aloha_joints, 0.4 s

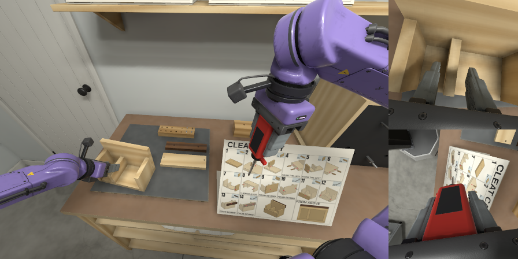R joints 154 65 71 122 7 -139 -156, 318 -237 394, 0 -1 -100, 100 0 0, 46. L joints 119 57 44 113 -96 -36 -137, 570 211 111, 53 -29 -80, -48 -87 0, 40. Torso joints 783. Base. Head -15 43. Camera 130 -22 655, 71 -20 -68, -27 -96 0
[2.080, 0.995, 0.764, 1.966, -1.669, -0.630, -2.383, 0.43, 2.681, 1.128, 1.233, 2.137, 0.120, -2.434, -2.719, 0.49, 0.783, 0.000, 0.000, 0.000, -0.270, 0.750]

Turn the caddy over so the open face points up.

[1.928, 0.869, 0.803, 1.824, -1.771, -0.546, -2.320, 0.43, 2.683, 1.127, 1.233, 2.138, 0.122, -2.434, -2.717, 0.39, 0.784, 0.000, 0.000, 0.000, -0.270, 0.750]
